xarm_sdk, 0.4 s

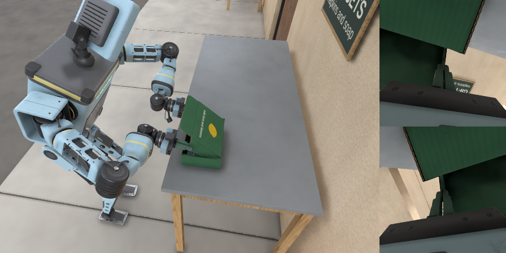R 569 -118 121, 98 -3 -19, 5 100 8, 4. L 566 121 124, 99 5 -16, -6 100 -6, 2. Base. Camera 692 -819 973, -12 69 -71, 99 17 0
right.set_servo_cartesian([568.7, -117.6, 120.6, 157.8, 77.9, 155.5])
right.set_gripper_position(34)
left.set_servo_cartesian([566.3, 121.4, 124.0, -158.8, 80.1, -155.7])
left.set_gripper_position(14)
base.move(0.0, 0.0, 0.0)

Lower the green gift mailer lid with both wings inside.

right.set_servo_cartesian([566.4, -117.6, 108.6, 152.6, 80.2, 150.0])
right.set_gripper_position(50)
left.set_servo_cartesian([562.7, 122.4, 109.8, -154.1, 80.5, -151.4])
left.set_gripper_position(0)
base.move(0.1, 0.0, 0.0)
